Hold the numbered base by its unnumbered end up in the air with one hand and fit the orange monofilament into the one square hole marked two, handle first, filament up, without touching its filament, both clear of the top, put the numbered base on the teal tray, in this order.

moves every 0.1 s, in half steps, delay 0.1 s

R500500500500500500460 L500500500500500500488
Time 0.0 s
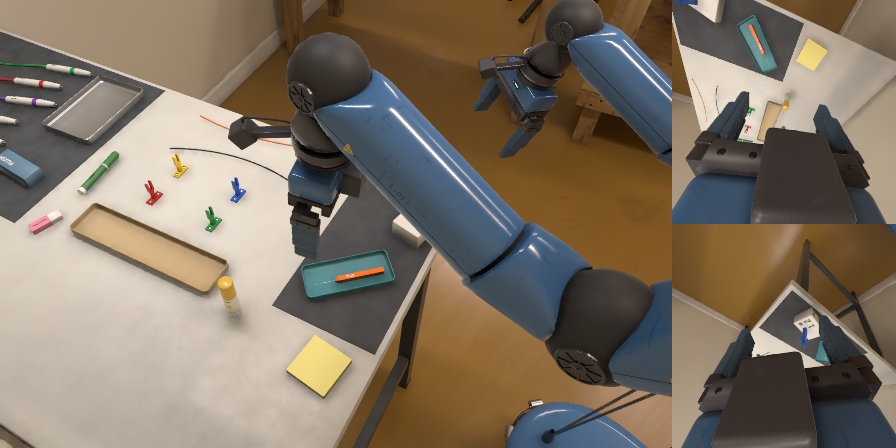C551 R564663432473595513529521407094e634633371 L491632359493599510465507407094e552604305

R497496502500500500460 L506500506502496499500
R491488504503498501460 L512502514502490496500
R482478509504494502460 L523506530503480493500
R470466516507490503460 L536508550505466489500
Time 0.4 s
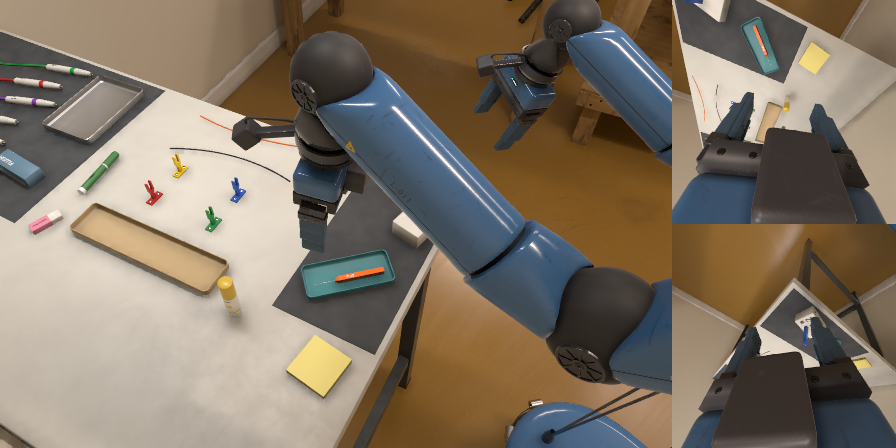C551 R563662433473595514531522407065e633632371 L493632361494599511470509405082e552604306

R460456522509488503464 L549512566506456484500
R453448527511486505500 L559514576507448481500
R451444528512486507500 L561516580504442481500
R449442527512486507500 L562516581503442479500
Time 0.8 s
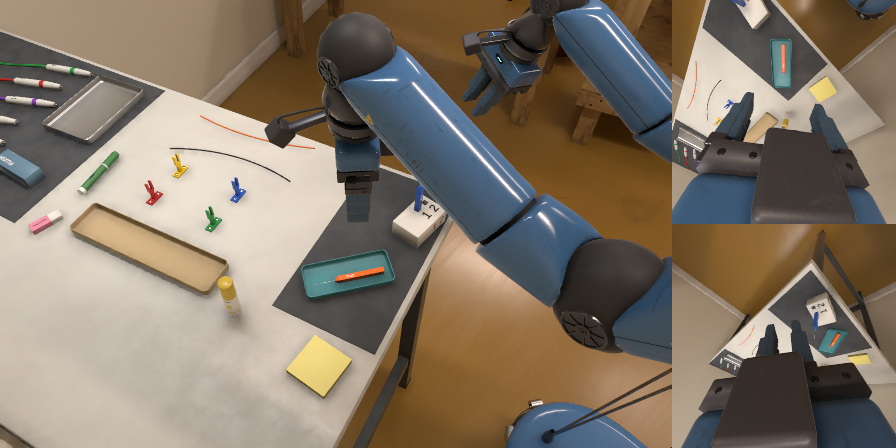C551 R553651438468593518538530413022e627631377 L504635377502599515507514401082e555602312

R449442527512486504500 L562514581502442477500
R449442527512486504500 L561514580499440477500
R452446525511486505500 L557514575499444477500
R460452522511488505500 L552512566497450478500
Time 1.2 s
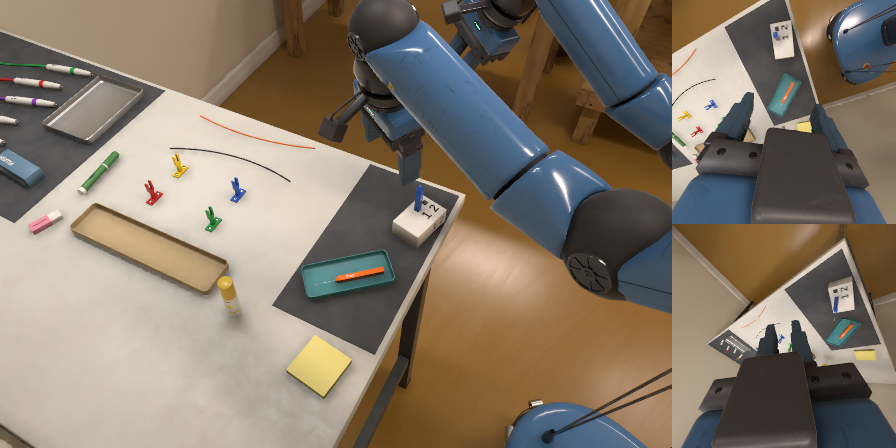C551 R542639444463590522546539420022e617627385 L517639395512598517552509415082e558596321

R470464516509492503500 L538508549496462483500
R480476509507494503500 L526502531498476489500
R489486505 L514500514499486496500
L505500504
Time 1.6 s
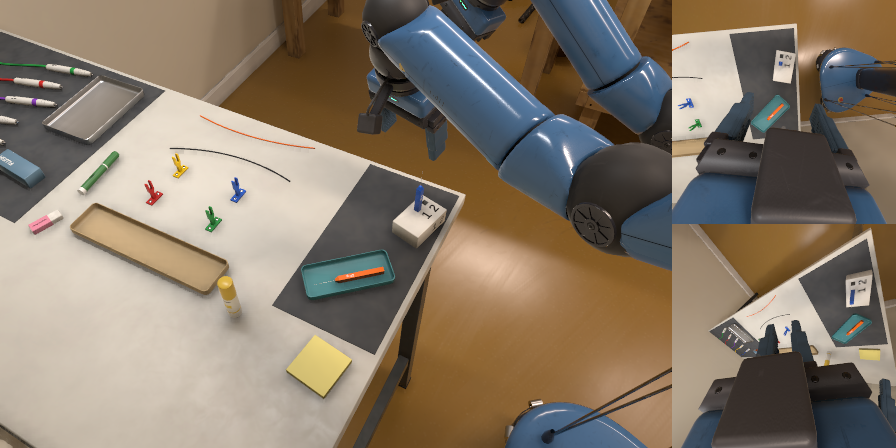C551 R536632447459588525550545426022e611624389 L525641405518597518572500431082e559589327

hold
hold
hold
R500502500 L500502500
R500510500e500510500 L500510500e498510501
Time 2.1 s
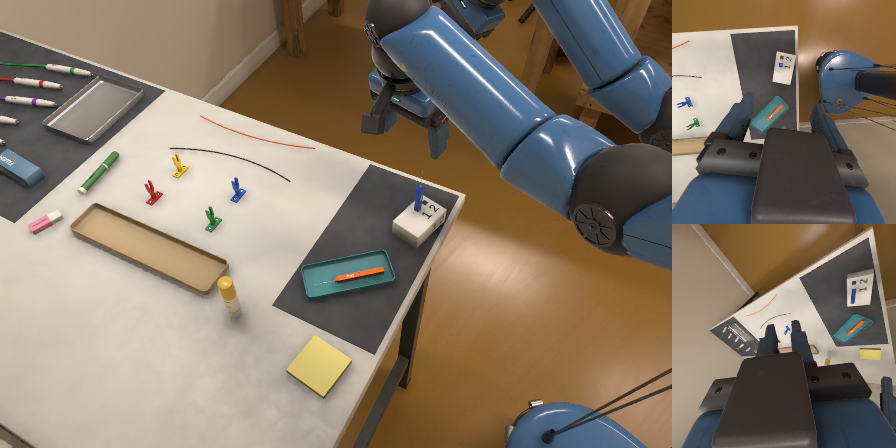C551 R535632447459588525550545426022e611624389 L525641405517597519573500431082e560589327

R502520499e498524501 L500522500e498522501
R502532499e498534501 L500530500e498534501
R500540500e500540500 L500538500e500538500
R500548500e503542498 L500548500e500540500
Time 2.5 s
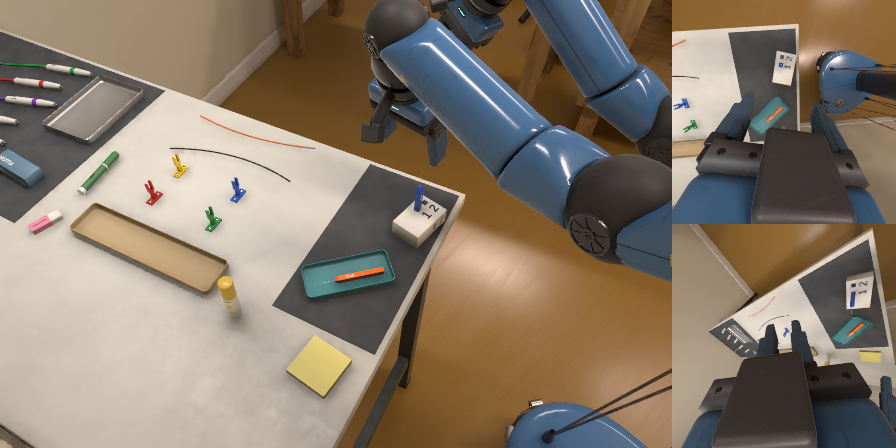C551 R536636447459588525550545426022e611629389 L525645405518597519573500431082e559594328

R500550500e503542498 L500552500e500540500
R500544500e502540499 L502544499e500540500
R502536499e498538501 L502536499e500540500
R502536499e498538501 L500534500e500538500
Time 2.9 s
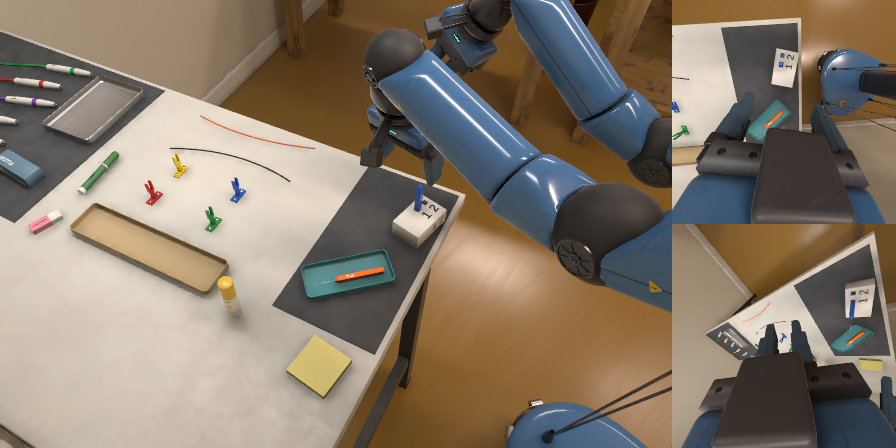C551 R535647447459588525550545426022e612638389 L525656405518597519573500431082e560603327

R500538500e500540500 L500538500e498538501
R500538500e498540501 L500538500e500540500
R500538500e498540501 L500540500e500540500
R500540500e500540500 L500540500e500540500
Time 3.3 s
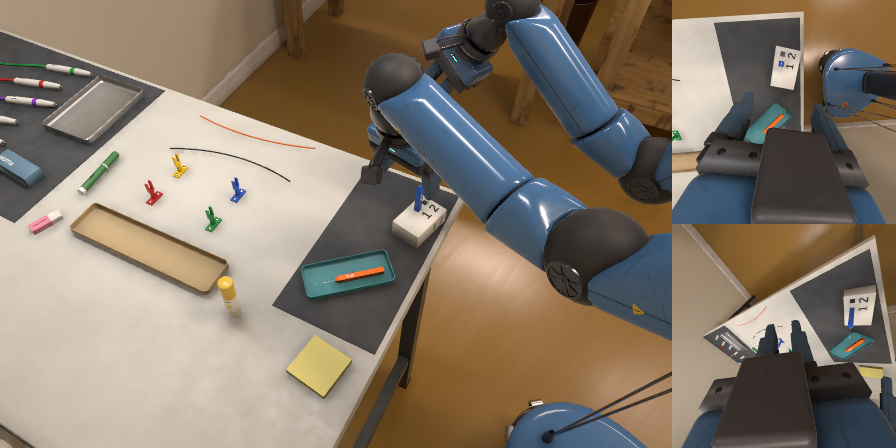C551 R536656447459588525550545426022e611647389 L525665405518597519573500431082e559611328

R500540500e500540500 L502540499e500540500
R502538499e500540500 L502536499e500540500
R502536499e498540501 L500536500e500538500
R502540499e500540500 L500540500e498540501
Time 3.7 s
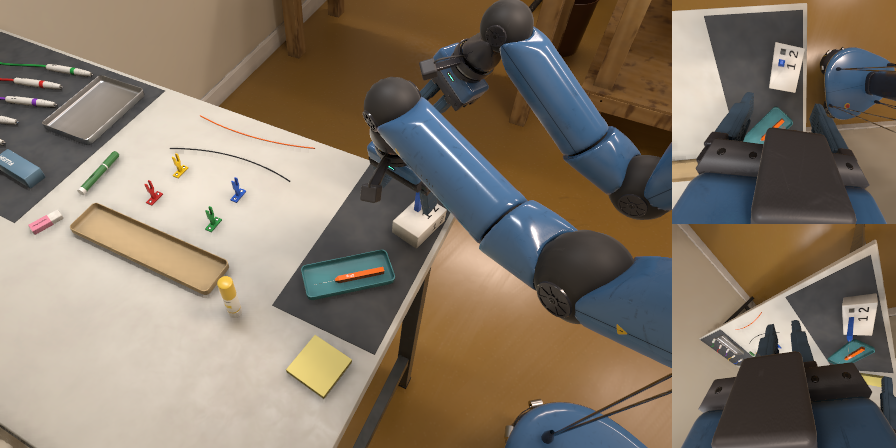C551 R535665447459588525550545426022e611656389 L525674405518597519573500431082e560621327

R500540500e500540500 L500542500e500540500
R500538500e498540501 L500538500e500540500
R500538500e498540501 L500538500e500540500
R500538500e500540500 L500538500e500540500
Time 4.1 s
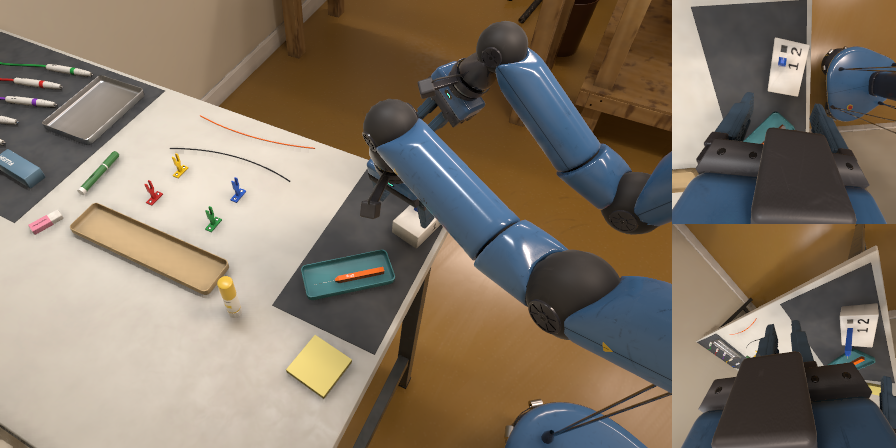C551 R536674447459588525550545426022e611665389 L525683405518597519573500431082e559629328

R500534500e498538501 L502534499e500540500
R500524500e495534503 L502524499e500536500
R502512499e497520502 L500512500e498522501
hold
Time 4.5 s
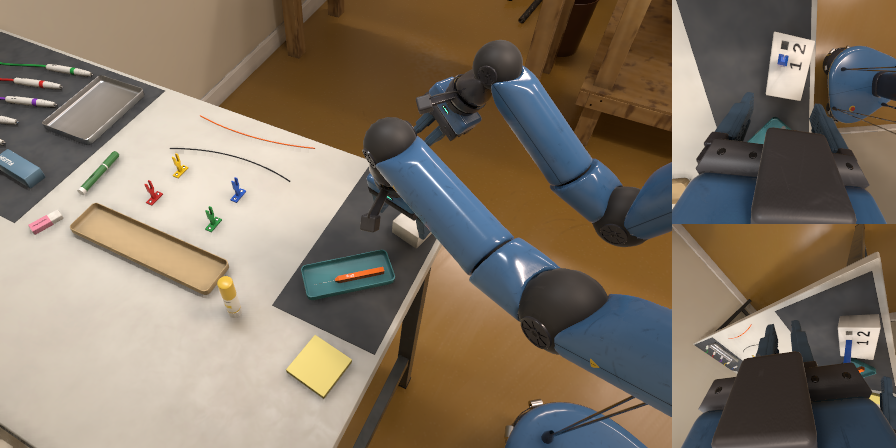C551 R536681447459588525550545426022e611673389 L525690405517597519573500431082e560638327

hold
L501502497
hold
hold
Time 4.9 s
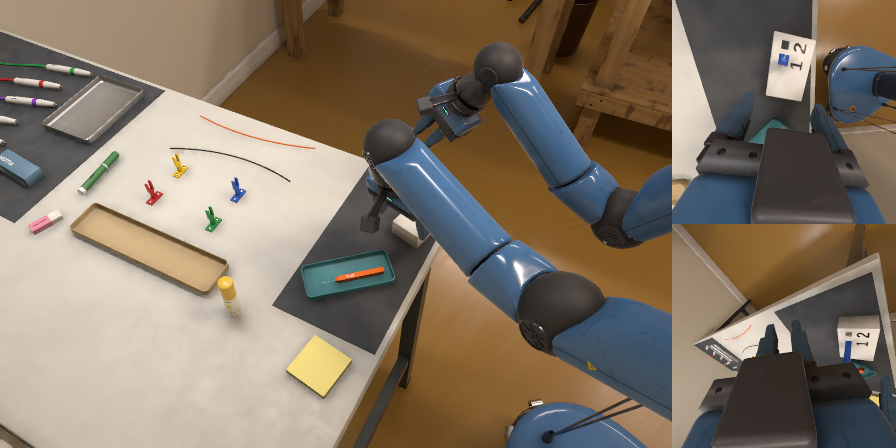C551 R536681447459588525550545426022e611674389 L525690405517597519573500431082e559639328

L504508502
L506518506
R500500500 L510528508
L511534509
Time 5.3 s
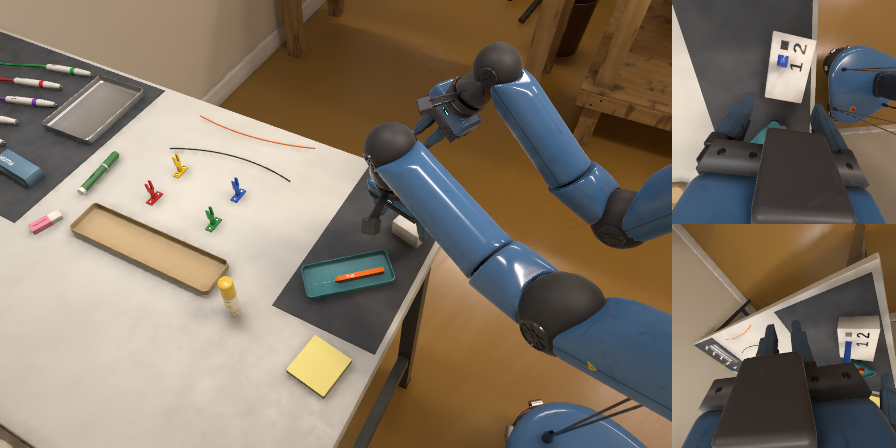C551 R536681447459588525550545426022e611674389 L526693405518597519573500431082e560639328

L511536509
L510532508
L506524506
L505514504
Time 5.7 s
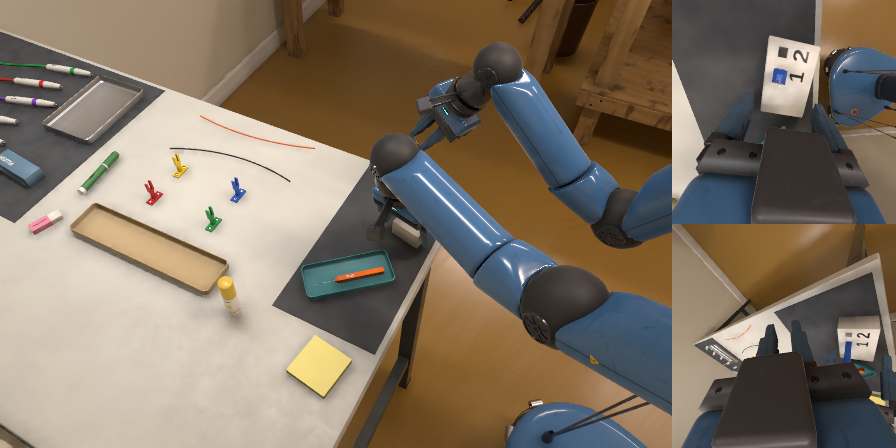C551 R536682447459588525550545426022e611674389 L528700407518597519573500431082e561638329

L501506502
L500502500
hold
L502498499500500500460
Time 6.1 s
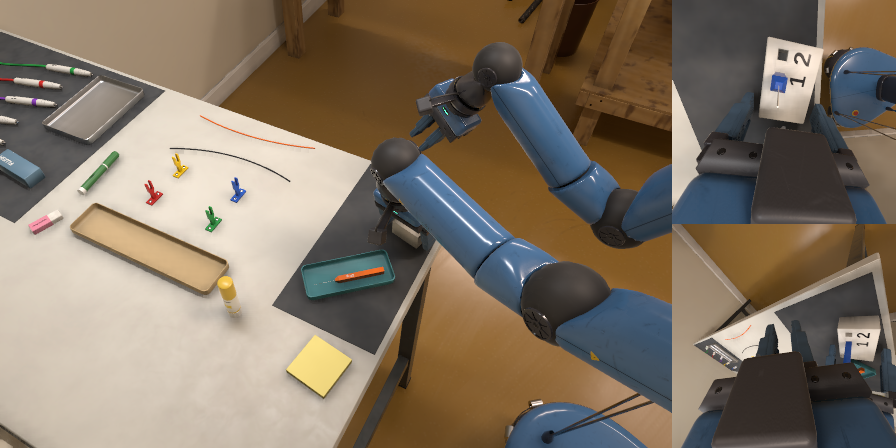C551 R536681447459588525550545426022e611674389 L528702408518597519573500431082e561637330

L502498499500500500460
L500500500500500500460
L500500500500500500460
L500500500500500500460
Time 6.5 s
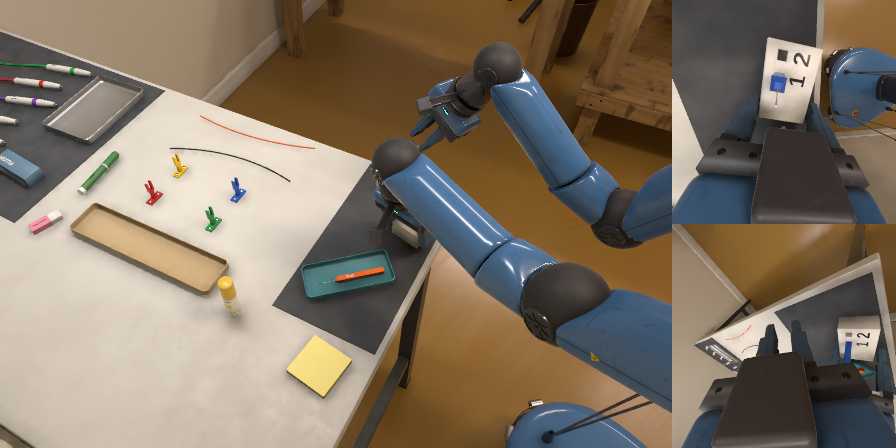C551 R536681447459588525550545426022e611674389 L528702408517597519573500431061e561637330

L500500500500500500490
L500500500500500500490
L500500500500500500490
hold
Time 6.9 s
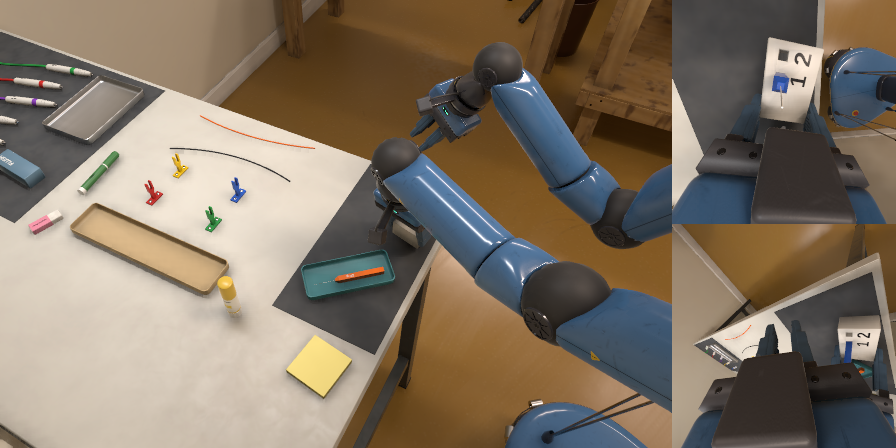C551 R536681447459588525550545426022e611674389 L528702408517597519573500431059e561637330

hold
hold
hold
L500494500
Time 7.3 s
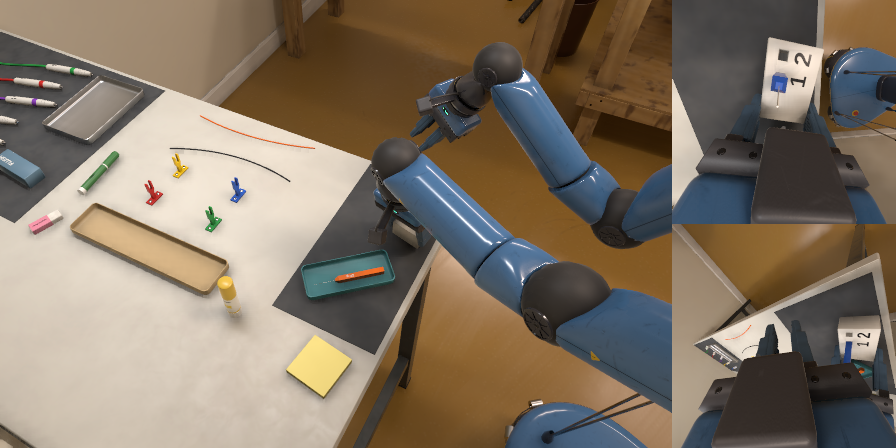C551 R536681447459588525550545426022e611674389 L528702408518597519573500431059e561637330

L500486500
L499474498
R499500498500498500500 L497466495
R496500493501494497500 L486462483
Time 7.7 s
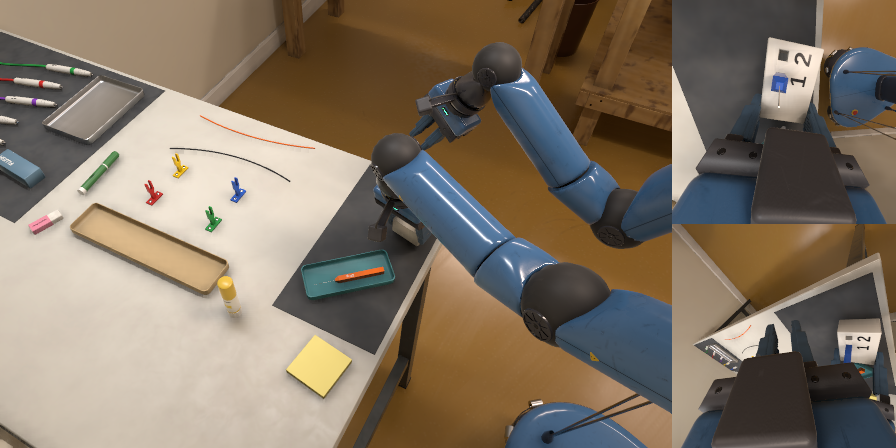C551 R536682447459588525550545426022e611674389 L528699408517597519573500431059e561638329

R489504488503486493500 L473466470501496497500
R477508477506470487500 L454476456501492497500
R465514466508456480500 L442486445500492500500
R457516457510444476500 L436490437500492500500
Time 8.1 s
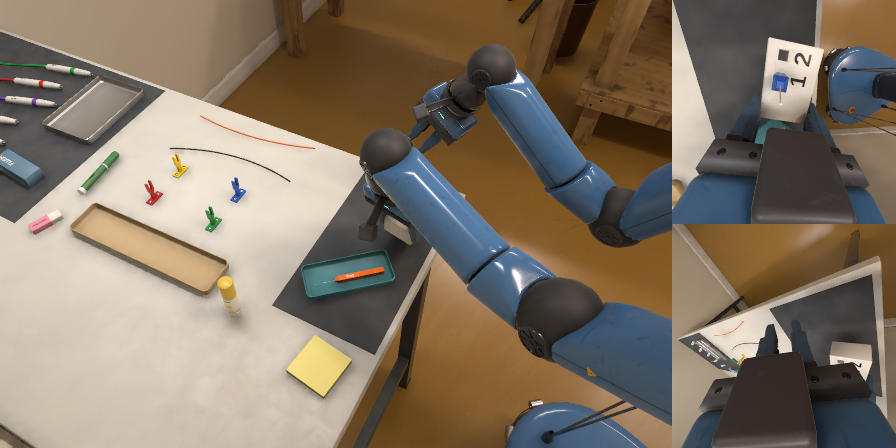C551 R533683444461589522561543434022e609673390 L522693402517597519575500434059e558641325

R453516452511438473500 L432490435500490500500
R454516449510434472500 L431492433500490500500
R458516449509434474500 L433492432500490500500
R459514446506432477500 L433492432500490500500
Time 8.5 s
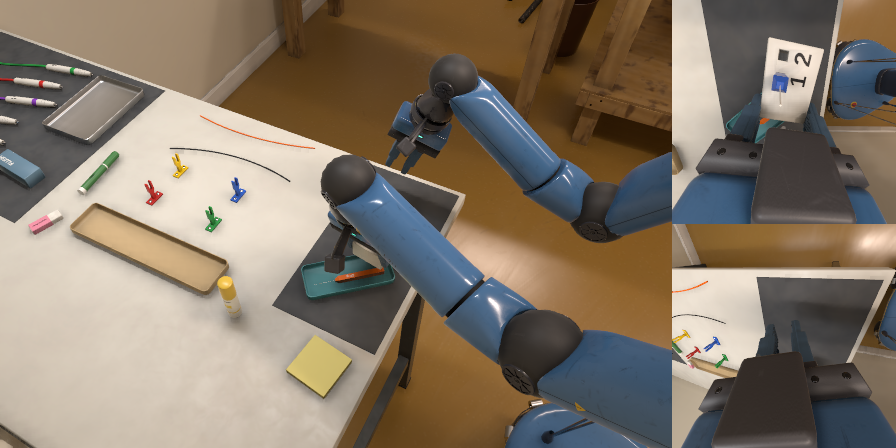C551 R523687434472595513591531474022e599669389 L507691387516597521579500439059e552644317

R460512445506432477500 L434492434500490500500
R462510444504432478500 L432492435500492500500
R464510442503432476500 L431492433500492500500
R464510442503432479500 L431490433500490500500
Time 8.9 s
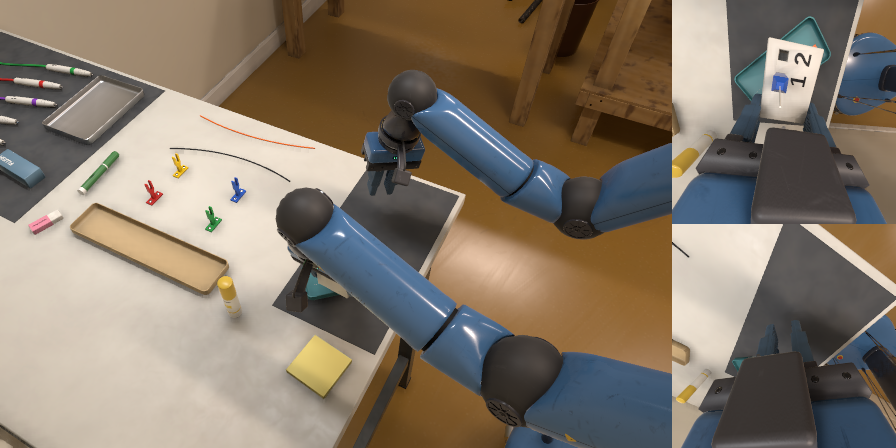C551 R514690422484599506596514525022e590663387 L492689372514597522584500445059e545644310

R467508440501430480500 L431490433500490500500
R470506441498432479500 L432490435500490500500
R472504440498432479500 L435492435500490500500
R474504440497430481500 L440492439500492500500
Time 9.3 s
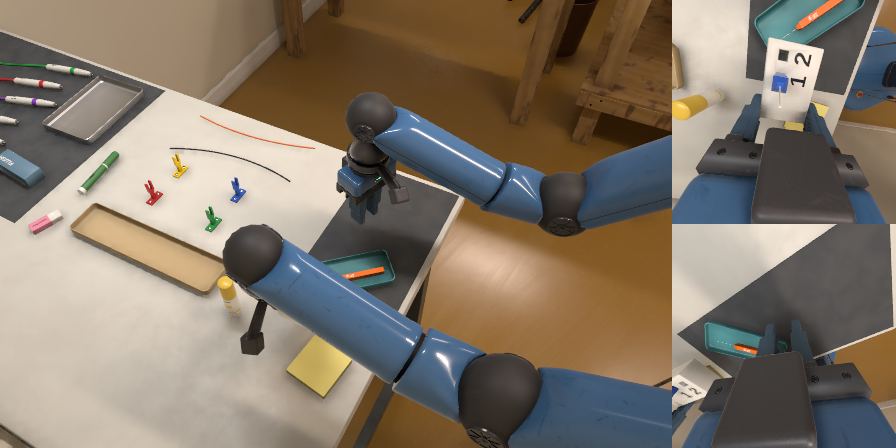C551 R506692409499600503570499571022e580656384 L477688357513597523587499452059e537640303

R476502439494430480500 L448492448500492500500
R478500438494432480500 L464494464501494502500
R479500440492434481500 L479494480
R483500446492438481500 L492496491500498500500
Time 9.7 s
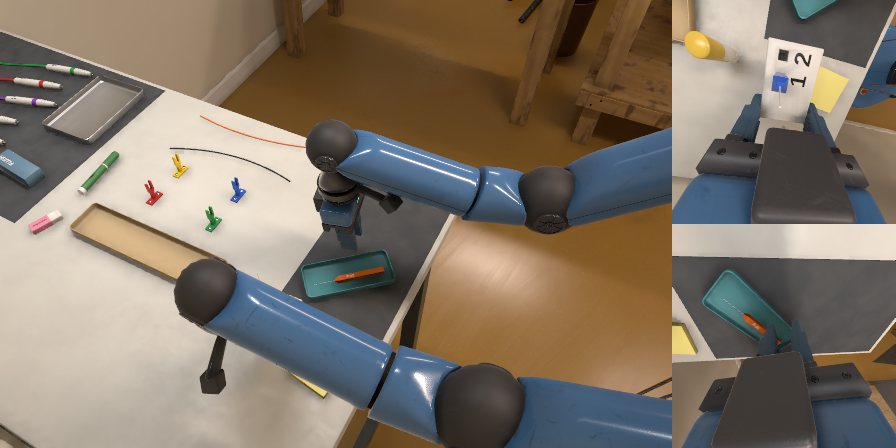C551 R501693395514599502523494597022e570647378 L465687346512596524590500457059e531635298

R486498454493448486500
R490498468493464490500
R497498481496478493500
R499498491
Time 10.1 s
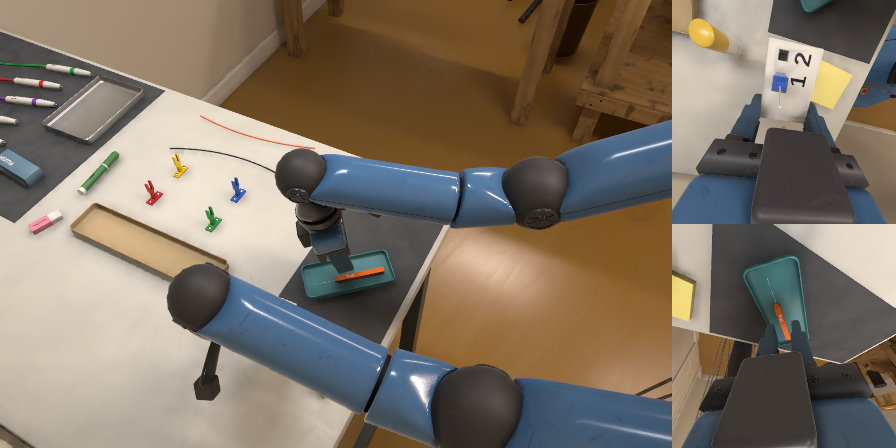C551 R497693385524597505484499599022e563637373 L464687345511597523590500457059e530634297

R501498497500498500500
hold
hold
L502498499
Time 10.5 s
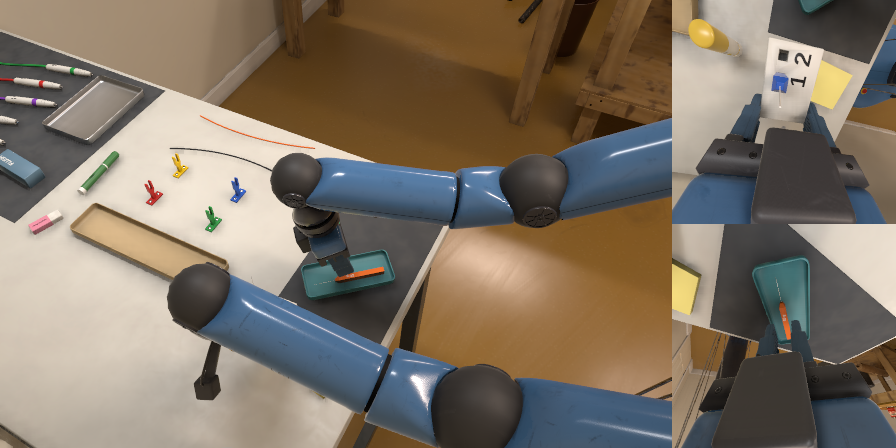C551 R497693384526597505479500598022e562636372 L464687345511597523590500457059e530634297

hold
R500500500
R501508502
R504518502
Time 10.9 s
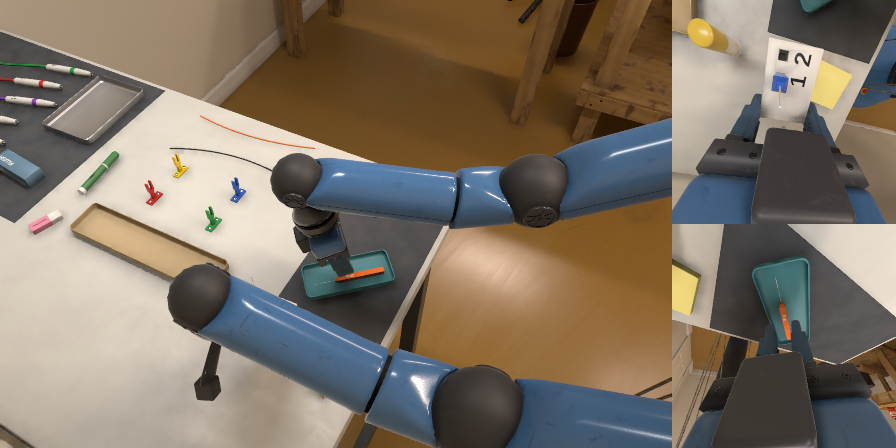C551 R497693384525597505479500598022e562636372 L464687345511597523590500457059e530634297

R508532502
R508538502
R506534501
R504524499
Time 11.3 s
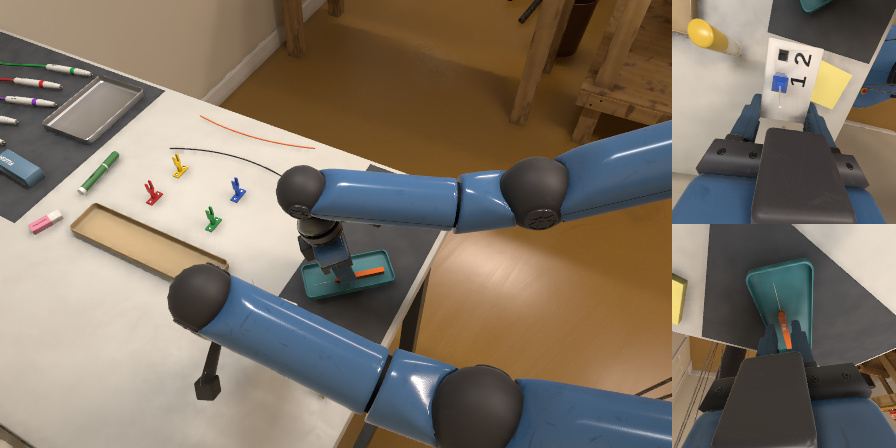C551 R499701384526597505479501598022e563637372 L464687345511597523590500457059e530634297

R503516501
R503510501
hold
hold
